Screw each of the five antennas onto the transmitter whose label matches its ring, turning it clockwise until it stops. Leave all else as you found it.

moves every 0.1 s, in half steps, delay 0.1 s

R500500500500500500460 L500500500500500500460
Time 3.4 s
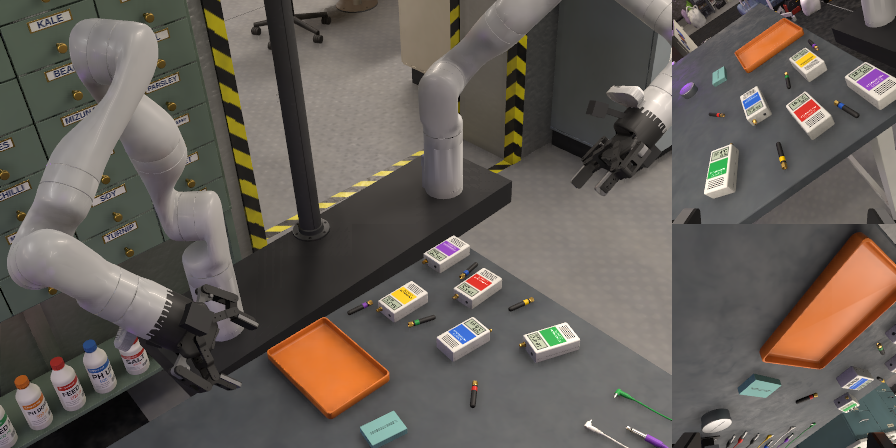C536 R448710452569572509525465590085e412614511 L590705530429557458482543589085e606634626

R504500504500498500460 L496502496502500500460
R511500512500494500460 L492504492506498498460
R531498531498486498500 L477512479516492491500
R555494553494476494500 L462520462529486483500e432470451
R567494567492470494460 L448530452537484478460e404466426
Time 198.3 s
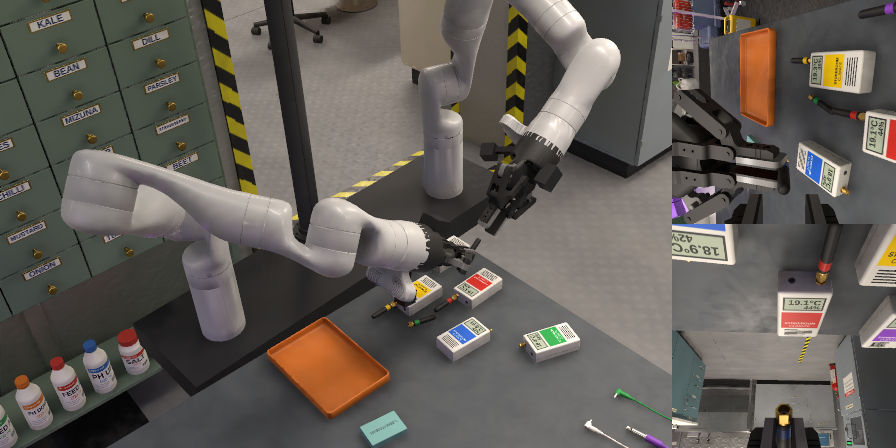C536 R534712502562558552436500576008e409644467 L545706512437557447544582537024e557618609

L477518483
L479520481
L483518483
L488510491
L494502496
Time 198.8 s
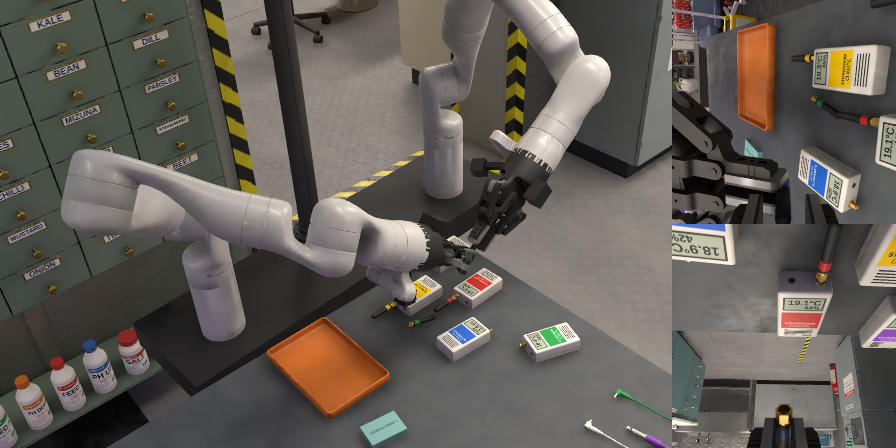C536 R534712502562558552436500576008e409644467 L540710508437557447544582536024e556620606

hold
hold
L500500500500500500476
hold
hold
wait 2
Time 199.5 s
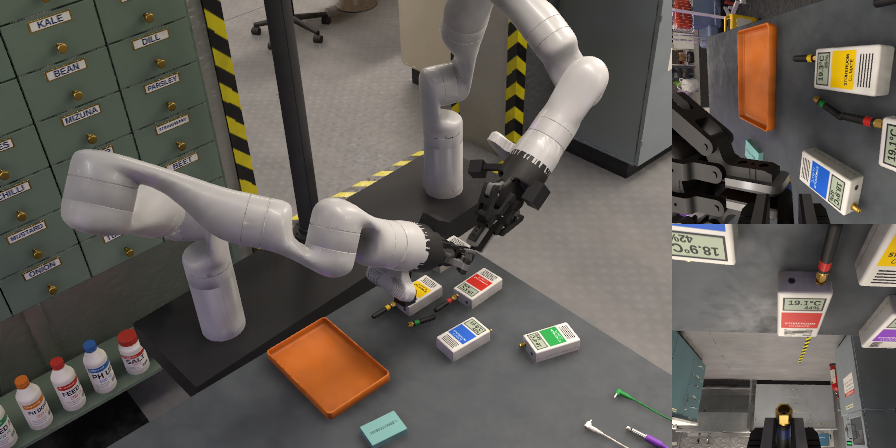C536 R534712502562558552436500576008e409644467 L540710508437557447544582537008e556620606

hold
hold
hold
R500500500500500500516
hold
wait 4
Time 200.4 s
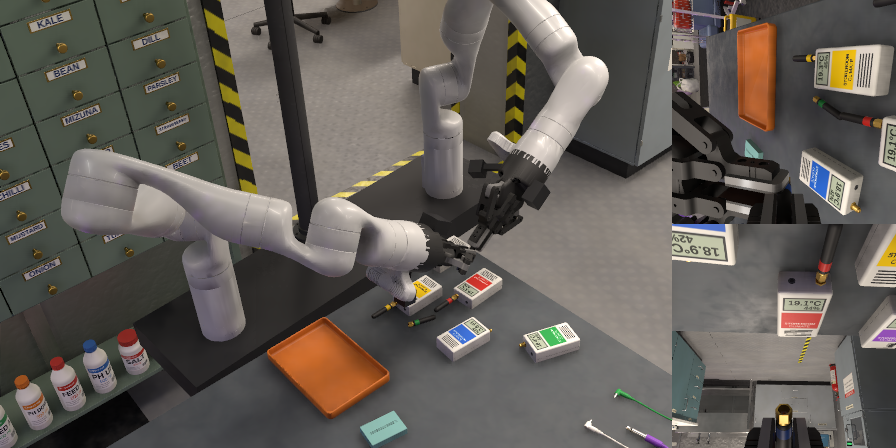C536 R534712502562558552436500576022e409644467 L540710508437557447544582536008e556620606

hold
hold
R498502500 L502498502
R496502496 L508494508
R489506488500500502540 L521482517
R481510481498500502500 L535470528
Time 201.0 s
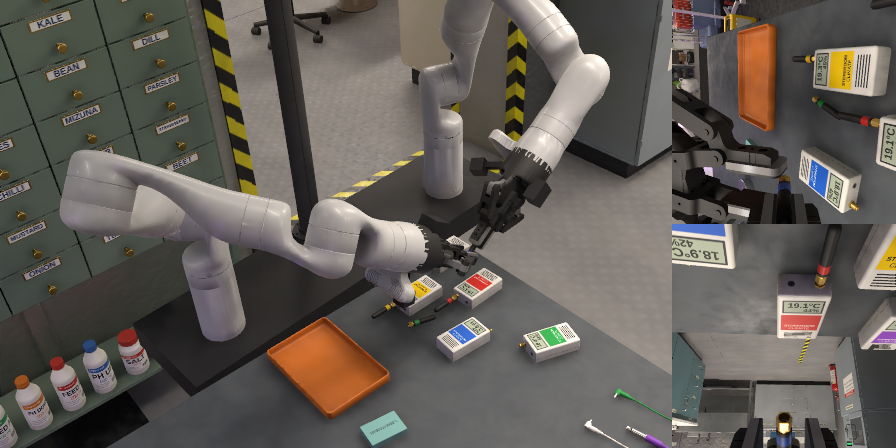C536 R533713501562559552435500576024e408644467 L542708510437557447544582536008e557619607

R481518473494502508500 L535468528
R484526465487504521500 L521480519502500500500
R490534458477506531500 L508494508
R492542454472510539500 L502498502
R494544450470512541500
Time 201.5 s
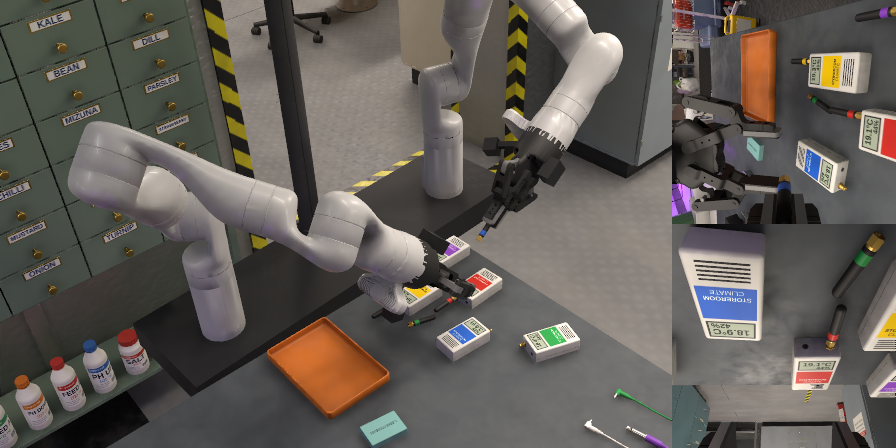C536 R528721491549578539440498580064e416634476 L548704514438557447544582537008e558618611

R494540450468510542500
R494532456472508533500
R497520472481506523500
R497512484489504513500
R502502496494502504500
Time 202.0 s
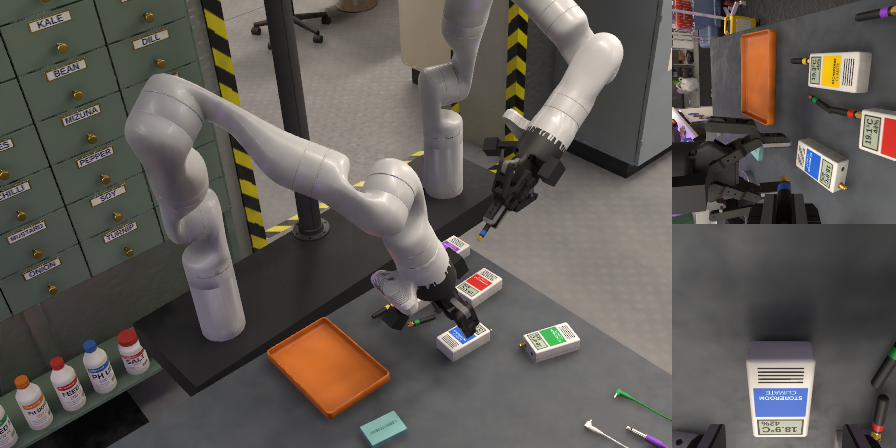C536 R527729481529594520446499584064e432629486 L547704514438557447544582537008e558618611

hold
hold
hold
hold
R500504502
R502510504
